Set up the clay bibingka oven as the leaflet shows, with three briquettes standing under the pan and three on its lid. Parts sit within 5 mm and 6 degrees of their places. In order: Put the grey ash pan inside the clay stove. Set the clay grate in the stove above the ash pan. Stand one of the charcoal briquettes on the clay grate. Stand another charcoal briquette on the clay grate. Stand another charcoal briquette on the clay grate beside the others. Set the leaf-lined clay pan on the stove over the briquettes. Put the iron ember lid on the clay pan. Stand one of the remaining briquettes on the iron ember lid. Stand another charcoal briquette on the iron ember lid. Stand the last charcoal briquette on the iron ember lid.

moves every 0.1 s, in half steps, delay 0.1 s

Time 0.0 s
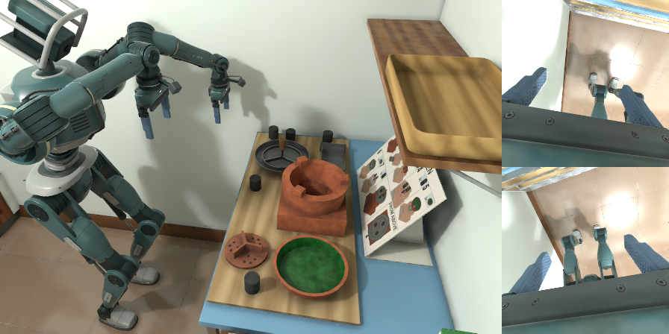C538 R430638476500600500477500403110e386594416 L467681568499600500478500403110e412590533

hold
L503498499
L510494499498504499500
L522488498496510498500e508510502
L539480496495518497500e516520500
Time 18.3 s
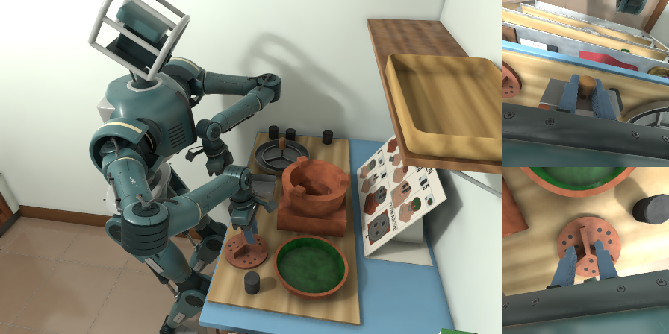C538 R498698420516599495472500404028e448623363 L476701478520598497518500598021e512639537

L509554500
L505526503
L502508501
hold
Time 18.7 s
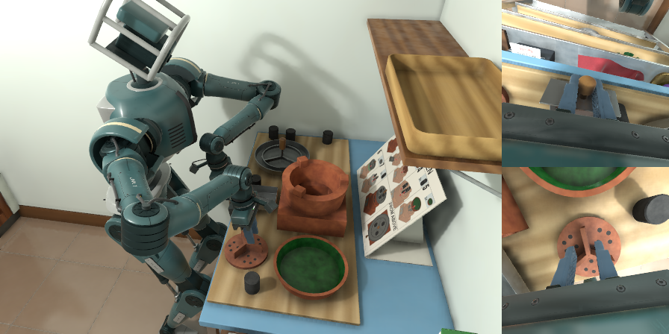C538 R498698420516599495472500404028e448623363 L477708478520598496518500598021e512643538

L500498500
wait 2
R497520501 L508496498
R497540501 L518496496499502497500
R499548502 L528498495
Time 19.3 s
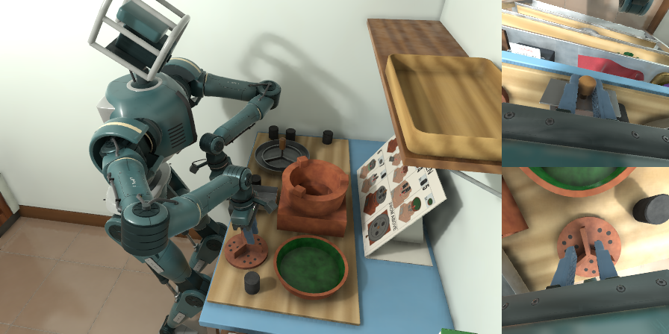C538 R497701420516599495472500404028e449625363 L478708477520598496518500598021e512642539

R500542500500498500472 L535498494
R500532500 L542498493
R500522500 L552500492
R500512500 L563500489e502486517
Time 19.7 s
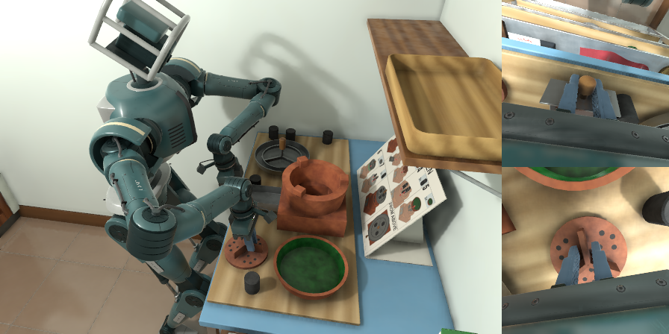C538 R497709420516599495473500404011e451628364 L486708476521598496519500598021e513641543

L571500486e502486517
L574500486e501490514
L573500487e500496512
L573500487e501494507
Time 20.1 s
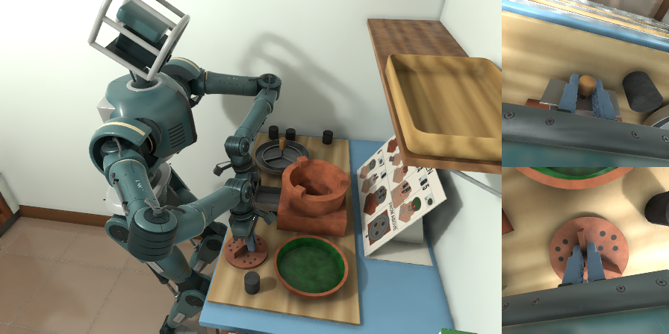C538 R497709420516599495473500404008e451628364 L501709473521598496519500598021e513639546

L570500488
L558500490
L541500492
L528502495
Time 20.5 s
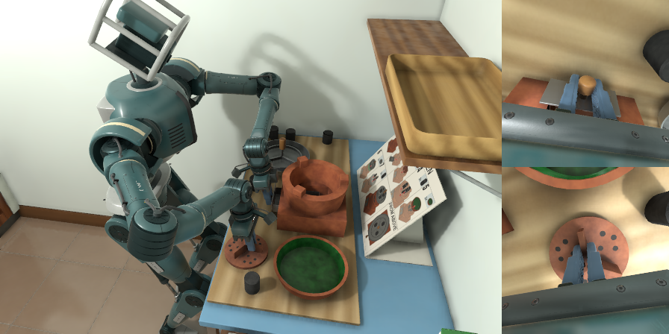C538 R497709420516599495473500404008e451628364 L514709471521598496519500598021e513639546

L521502495
L513500498
hold
hold
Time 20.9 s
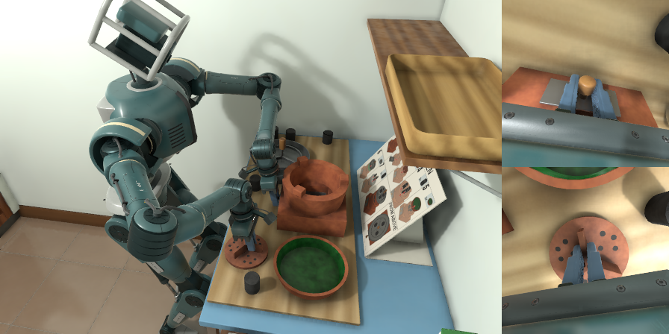C538 R497709420516599495473500404008e451628364 L517709470520598496519500598021e513639546

L503500499501500498514
hold
hold
hold
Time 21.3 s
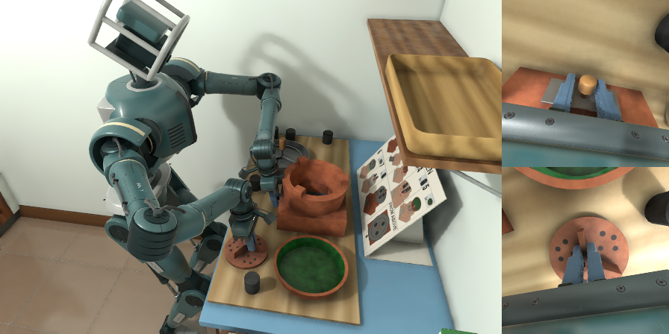C538 R497709420516599495473500404008e451628364 L517709470521598496518500598035e513639546

L500488500
L496468500
R500492500500502500500 L490454501500506500500
R498472499500504500500 L485452506500518500500
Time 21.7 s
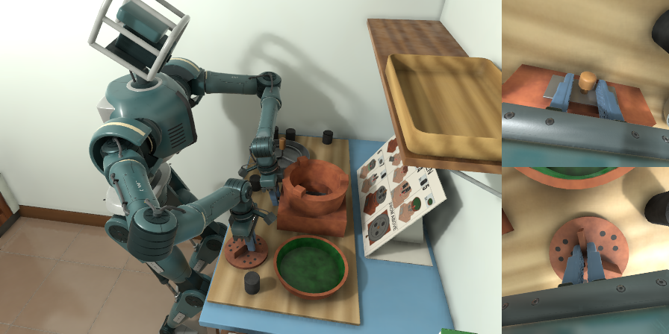C538 R497709420516599495473500404008e451628364 L517705470521598496519500598035e513636546

R501440503500510500500 L484454509500528500527
R501414510500520500500e498458504 L483460511499534502500
R509398521500526500500 L483466514500536500500
R516398529500530500500 L482472515500536500500
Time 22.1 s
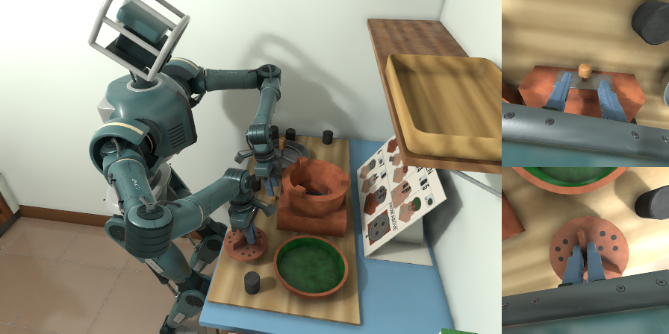C538 R497698421516599494465500406008e450624364 L514696472520598492536500593046e513632550

R527404538500530500500 L481476519500536500500
R538412543500530500500 L478480524500536500500
R547418548500530500500 L478488527500536500500
R555426553498530499500e556450560 L480500528500534500500
